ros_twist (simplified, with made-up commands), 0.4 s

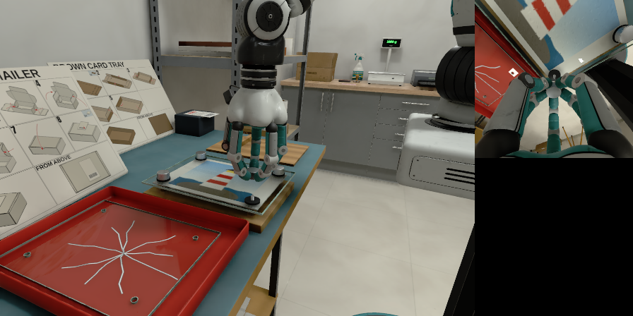R 391 323 107, 0 0 -100, -100 -9 0, 20, tips 0 -18 145, 17 -6 145, 10 14 146, -11 15 146, -17 -6 145. Base. Camera 168 779 315, 46 -82 -34, -87 -50 3

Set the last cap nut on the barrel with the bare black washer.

twist: {linear: {x: 0.000, y: -0.001, z: -0.077}, angular: {x: -0.01, y: 0.00, z: 0.12}}
gripper: {position: 0.006}
thumb: {thumb_x: 0.000, thumb_y: 0.000, thumb_z: 0.000}
index: {index_x: 0.000, index_y: 0.000, index_z: 0.000}
middle: {middle_x: 0.000, middle_y: 0.000, middle_z: 0.000}
ring: {ring_x: 0.000, ring_y: 0.000, ring_z: 0.000}
little: {little_x: 0.000, little_y: 0.000, little_z: 0.000}
cmd_vel: {linear: {x: 0.000, y: 0.000}, angular: {z: 0.000}}
